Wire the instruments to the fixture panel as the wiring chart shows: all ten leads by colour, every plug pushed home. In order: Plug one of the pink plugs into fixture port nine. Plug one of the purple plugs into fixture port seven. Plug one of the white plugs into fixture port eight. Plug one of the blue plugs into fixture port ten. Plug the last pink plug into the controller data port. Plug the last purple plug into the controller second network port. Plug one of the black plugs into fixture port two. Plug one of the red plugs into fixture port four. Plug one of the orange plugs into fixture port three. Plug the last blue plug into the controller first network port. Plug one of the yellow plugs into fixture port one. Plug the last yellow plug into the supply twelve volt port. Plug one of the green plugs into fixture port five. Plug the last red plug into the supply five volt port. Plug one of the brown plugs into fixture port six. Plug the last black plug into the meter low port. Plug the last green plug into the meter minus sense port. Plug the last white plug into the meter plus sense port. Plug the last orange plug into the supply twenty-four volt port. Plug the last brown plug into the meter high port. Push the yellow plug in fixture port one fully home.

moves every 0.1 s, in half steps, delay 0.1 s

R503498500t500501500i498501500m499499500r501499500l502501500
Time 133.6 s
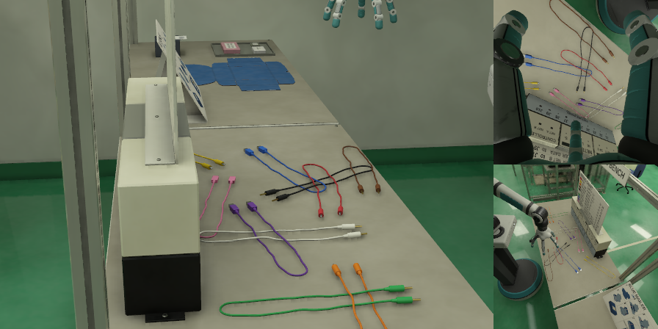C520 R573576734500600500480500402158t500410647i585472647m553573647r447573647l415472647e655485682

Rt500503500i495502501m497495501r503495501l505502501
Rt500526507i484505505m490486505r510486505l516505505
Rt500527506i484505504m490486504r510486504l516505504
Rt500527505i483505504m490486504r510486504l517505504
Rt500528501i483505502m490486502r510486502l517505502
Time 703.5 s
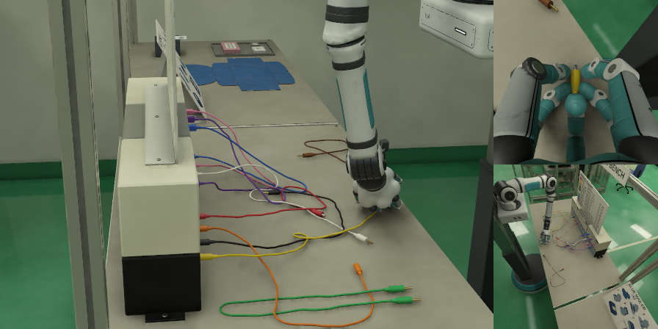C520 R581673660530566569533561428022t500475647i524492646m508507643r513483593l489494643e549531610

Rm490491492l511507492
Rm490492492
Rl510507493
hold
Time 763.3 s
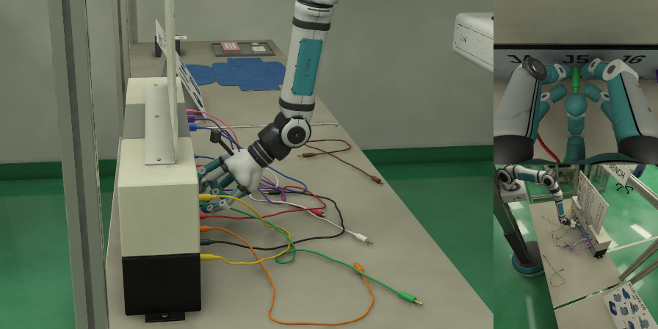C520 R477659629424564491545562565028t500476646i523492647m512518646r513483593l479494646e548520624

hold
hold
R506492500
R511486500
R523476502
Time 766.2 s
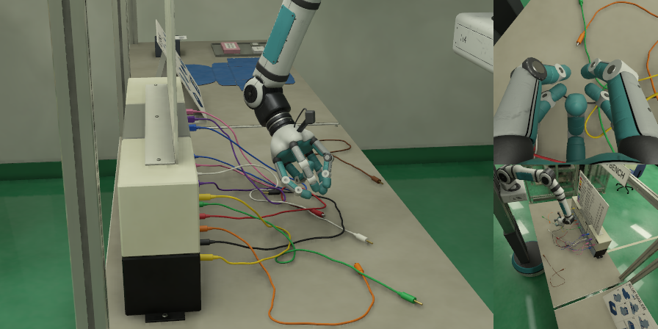C520 R536645614545565439421561506028t500476646i523492647m512517647r513483593l480494646e552515630

R503496506500478500500
hold
hold
hold
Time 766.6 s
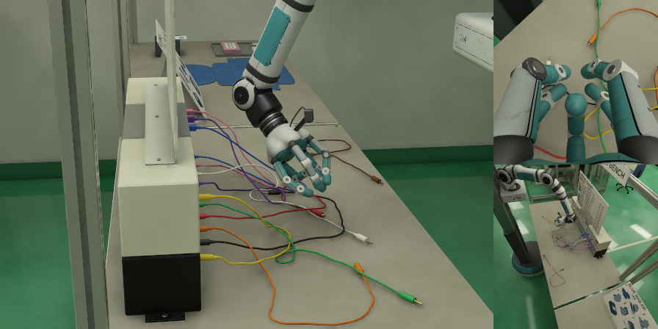C520 R537645616553565446421561496028t500476646i523492647m512517647r513483593l480494646e550516626

B500497500
B500487500
B500473501
R502500507500500500500 B500460501
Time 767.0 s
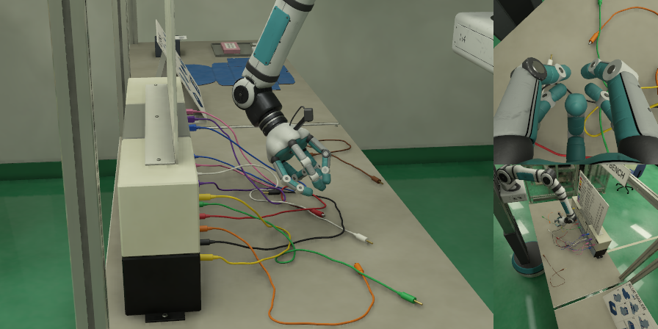C520 R536645618553566446421561496028t500476646i523492647m512517647r513483593l480494646e550516629

B500450500
B500445500
B500445501
B500449501
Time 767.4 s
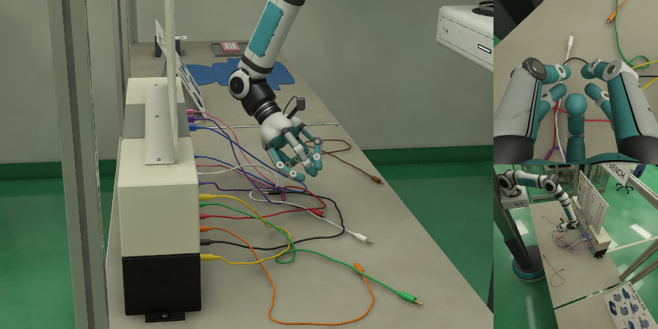C520 R534645641553565446421561496028t500476646i523492647m512517647r513483593l480494646e548516649

B500456501
B500466500
B500479500
hold
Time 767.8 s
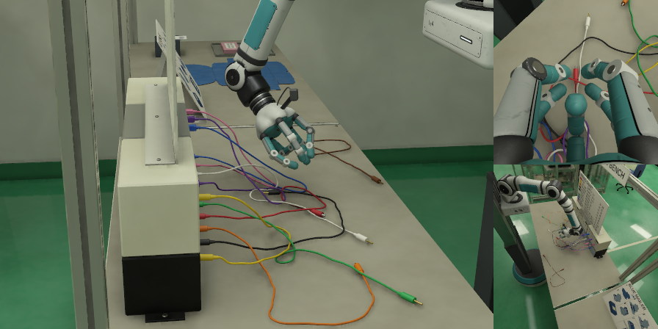C520 R531645659553565446421561496028t500476646i523492647m512517647r513483593l480494646e545516669

hold
hold
hold
hold
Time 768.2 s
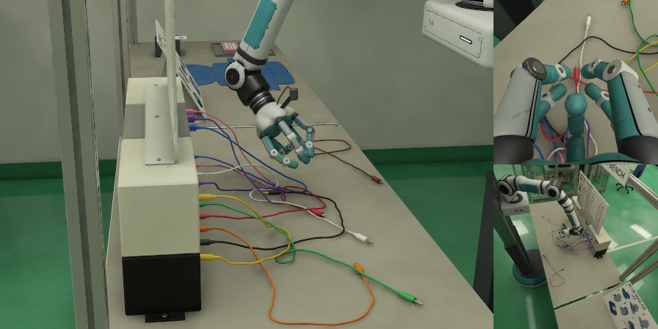C520 R531645658553566447421561496028t500476646i523492647m512517647r513483593l480494646e545516669

hold
hold
hold
R503508497
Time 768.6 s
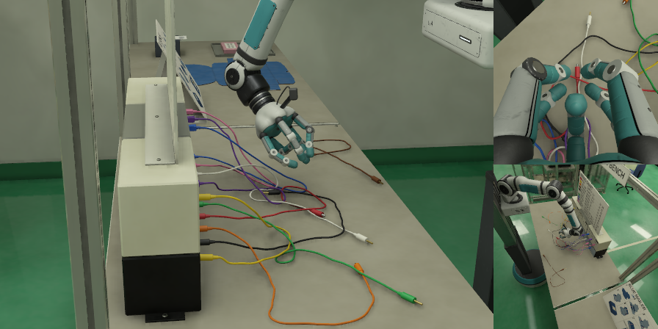C520 R531645659553565446421561496028t500476646i523492647m512517647r513483593l480494646e545516669

R503520497
R501536496
R501550496
R503556494
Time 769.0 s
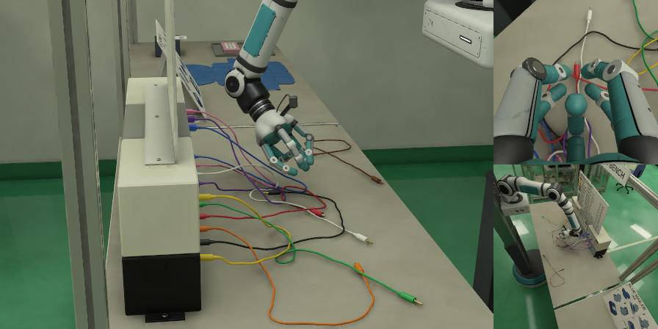C520 R531651658553565446421561496028t500476646i523492647m512517647r513483593l480494646e544521669

R503554494
R503540494
R504526496
R501512499
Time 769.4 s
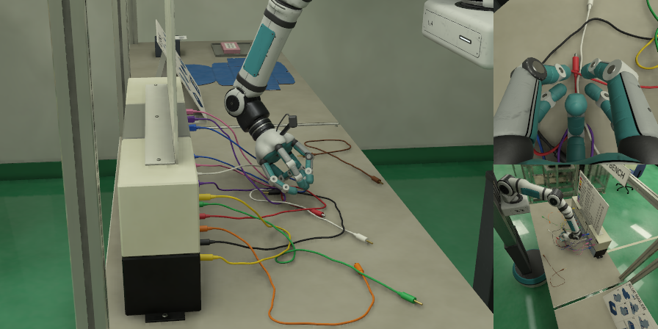C520 R532662657553565446421561496028t500476646i523492647m512517647r513483593l480494646e544533669

hold
hold
hold
R512504492
R523512484500498500500
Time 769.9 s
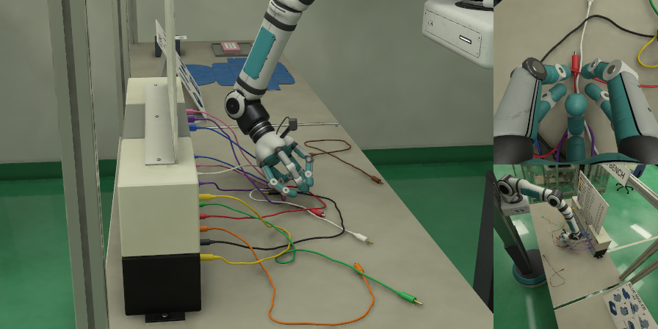C520 R532663657553566446421561496028t500476646i523492647m512517647r513483593l480494646e544533669

R534520475
R543526469
R543528472501498501500
R535528477
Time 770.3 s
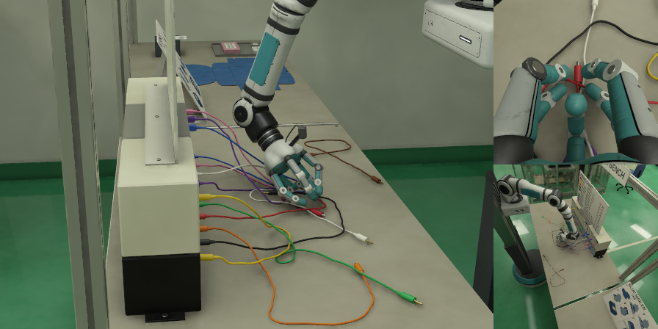C520 R538667652554565447421561495028t500476646i523492647m512517647r513483593l480494646e544534667

R515524490500500500500
R501518501
R497512506l500501501
R496508507l499503501
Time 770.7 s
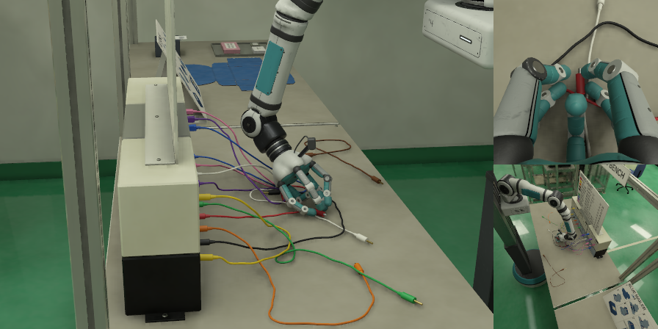C520 R542672650554565447421561495027t500476646i523492647m515514646r513483593l482491646e544537667

hold
R497504503
Rm495505501l496505501
hold
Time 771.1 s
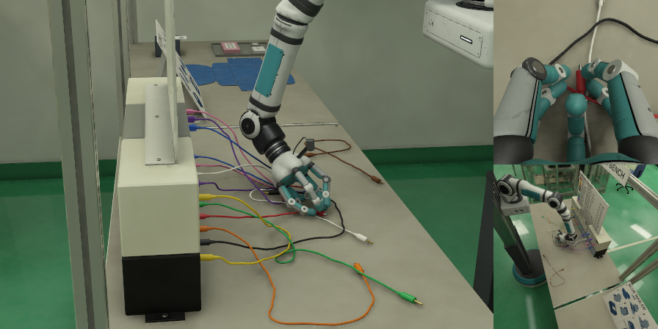C520 R541673650555565447421561495028t500476646i523492647m517511646r513483593l485488646e544538667

Rm490498500l505508500
Rm486492492l512511492
Rm485492492l512511492
Rm483494492l512511492
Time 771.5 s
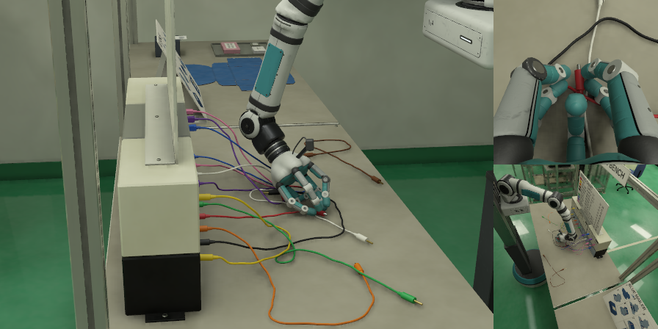C520 R541673651554565447421561495022t500476646i523492647m510506642r513483593l491492643e544539667

Rm484495491l511509491
Rm484495491l510513491
Rl510512491
Rm485495491
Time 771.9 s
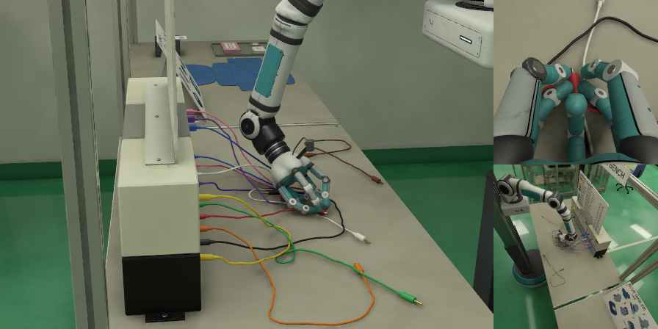C520 R541673650554565447421561495021t500476646i523492647m508505642r513483593l491494642e544538667

hold
hold
Rm487497495l508509497
Rm487493491l512509491
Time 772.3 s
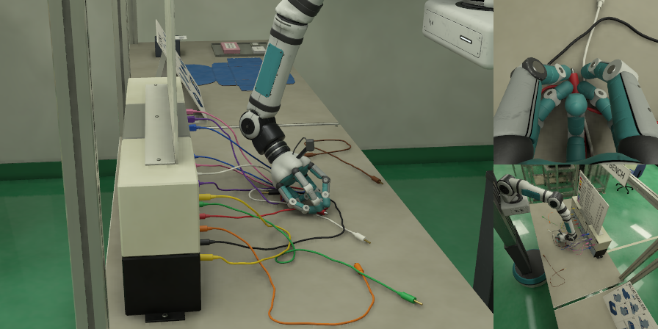C520 R541673650554565447421561495021t500476646i523492647m508505642r513483593l491494643e544538667

Rm487492490
hold
Rm486493490l511509490
hold
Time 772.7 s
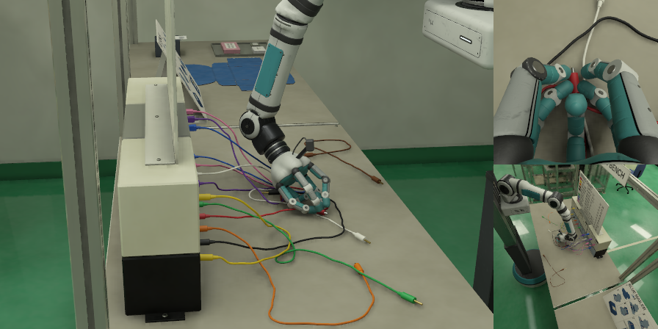C520 R541673651554566447421561495021t500476646i523492647m508504641r513483593l492493643e544538667

hold
hold
hold
R500494503
R501486501
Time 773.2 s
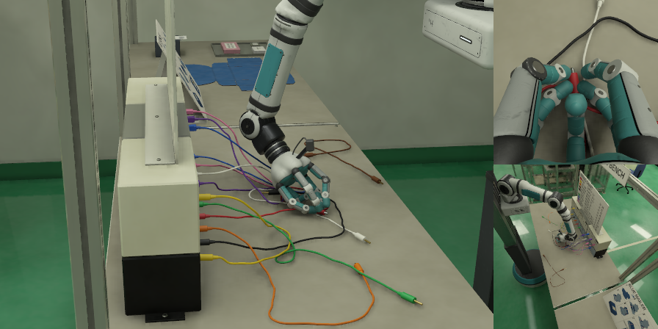C520 R541673651554566447421561495020t500476646i523492647m507505641r513483593l491494642e544538667

R501476501
R501468501
R500460500
R501460499
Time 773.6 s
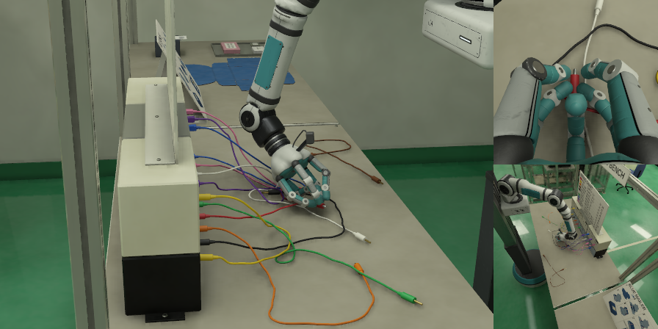C520 R541666651554566447421561495020t500476646i523492647m505507642r513483593l490494643e543531667

R501468499
R503478500
hold
hold
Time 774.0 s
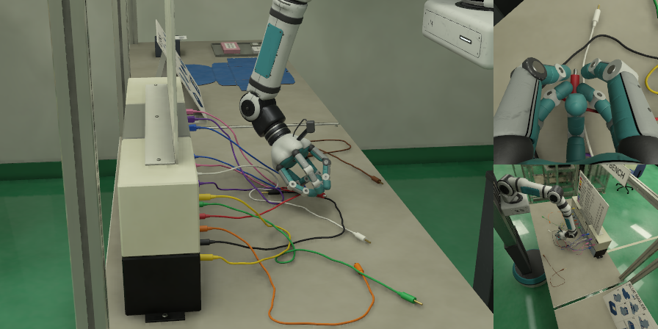C520 R541662651554566448421561495020t500476646i523492647m505507642r513483593l490494643e543526667

hold
hold
R508498497
R514498494500498500500
R524500489500496500500
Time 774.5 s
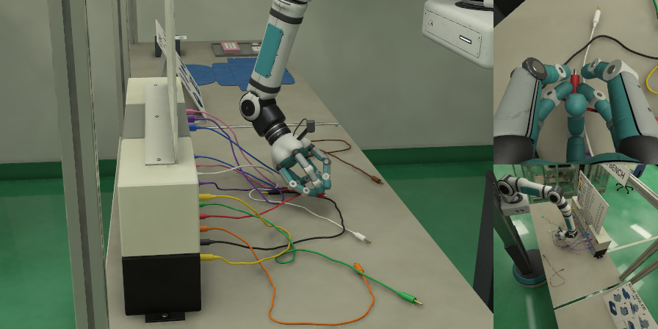C520 R541662651554566447421561495020t500476646i523492647m505507642r513483593l490494643e543526667

R533500485500496500500
R543500480500496500500
R547500478500494500500
R549502477500494500500
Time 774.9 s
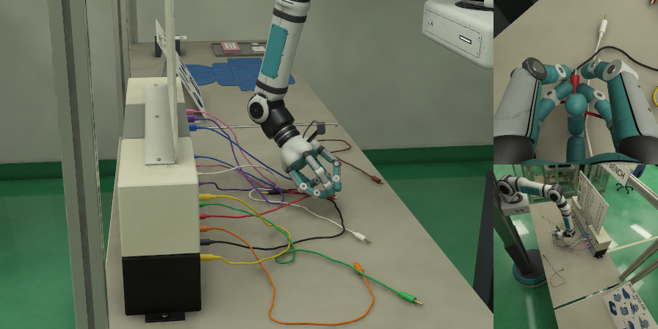C520 R549662647556566449421561492020t500476646i523492647m505507642r513483593l490494643e543524666

R549504477500496500500
R550506478
R552506480
R550508481500502500500
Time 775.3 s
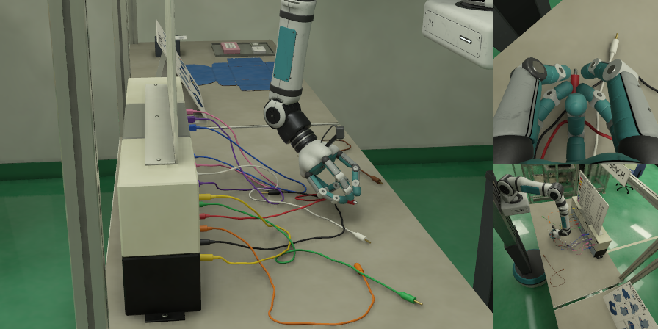C520 R559663643557566451422561490020t500476646i523492647m505507642r513483593l490494643e542523666

R546512483500504500500
R539514484500504500500
R531516488500504500500
R524518489
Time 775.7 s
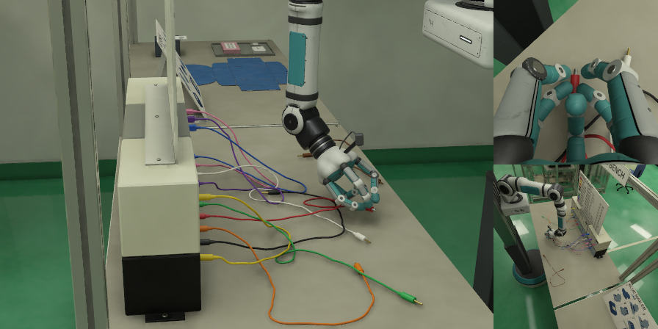C520 R569666639556565449421561492020t500476646i523492647m505507642r513483593l490494643e543524667

R515518492
R510516495
R507514495
R506510497
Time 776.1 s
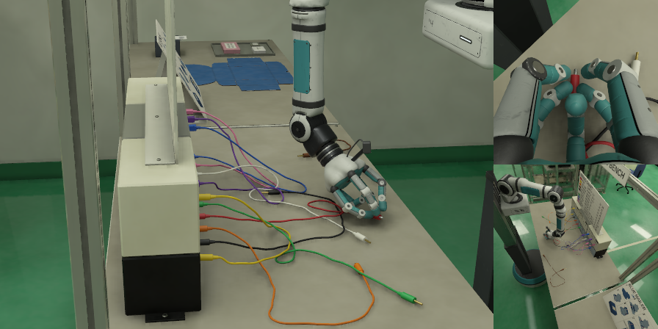C520 R572670637556565449421561493020t500476646i523492647m505507642r513483593l490494643e543527667

R504506498501500501500
hold
hold
R501498499
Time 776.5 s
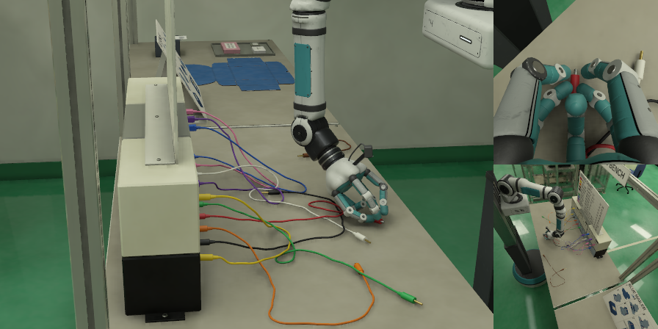C520 R572672637555566449421561493020t500476646i523492647m505507642r513483593l490494643e543529667

hold
Rm502504500l496499499
Rm504506500l493498500
Rl493498500
Rm505505500l493498500
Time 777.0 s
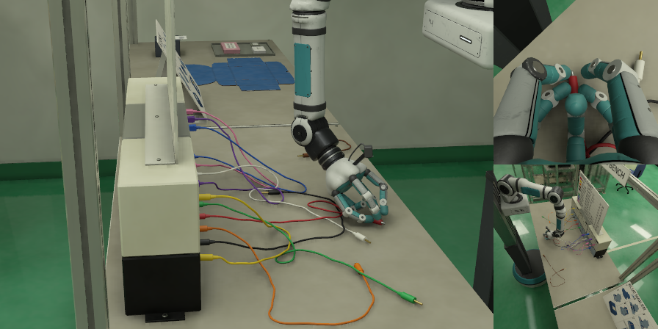C520 R572672637555566449421561493023t500476646i523492647m507512641r513483593l485493642e543529666

Rm506506504l494499503
Rm503504504l497501503
Rm501501503l500502503
Rm500500502l500502502
hold
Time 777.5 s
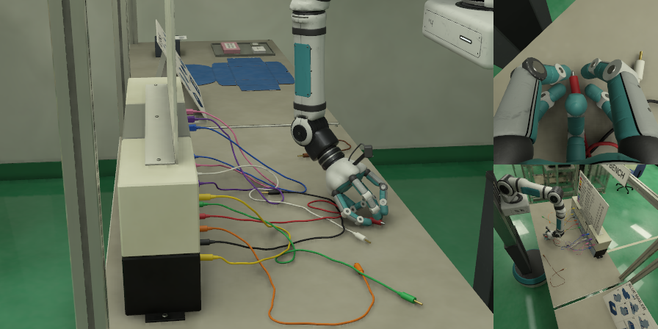C520 R572672637555566449421561493028t500476646i523492647m512517645r513483593l481493645e543529666

Rm500500501
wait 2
R499498501500490500500
R496498502500478500500
R493502502500474500500
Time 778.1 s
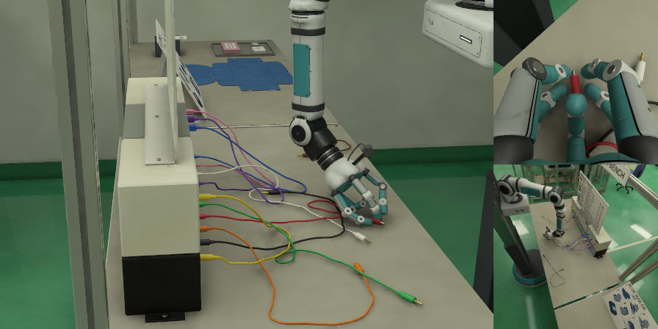C520 R572671637559566453422561487028t500476646i523492647m512517646r513483593l480494646e542529664

R493504502500476500500
R499506501500486500500l501501501
R500508500m499502501l500502501
R501506501m498504502l499504502
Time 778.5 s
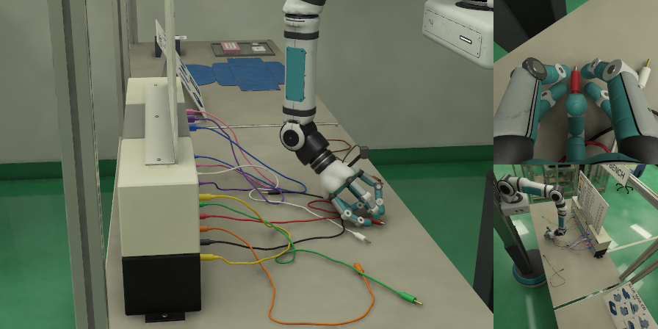C520 R571672637564566460424561478027t500476646i523492647m513514646r513483593l482491646e540530659

Rm496507503l496507502
Rm493509503l494509502
Rm493510503l492510502
Rm488500500l504511500
